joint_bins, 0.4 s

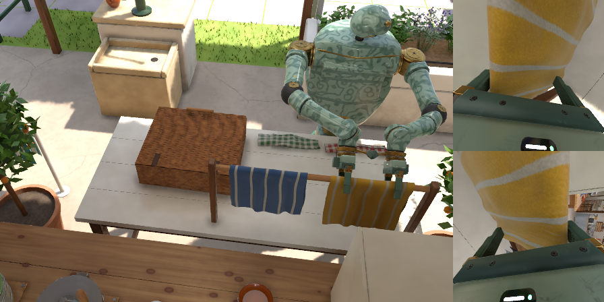R joints 99 10 -90 61 -149 73 130, 733 -61 286, 77 1 -64, 64 -1 77, 110. L joints 87 15 -68 66 61 -83 -16, 733 107 287, 77 -1 -64, -64 0 -77, 110. Torso joints 360. Base. Camera 1700 -346 1474, -68 -10 -73, -14 99 0

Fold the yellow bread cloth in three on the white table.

124 122 130 114 130 120 124 254 127 123 127 116 124 138 121 255 128 128 128 128
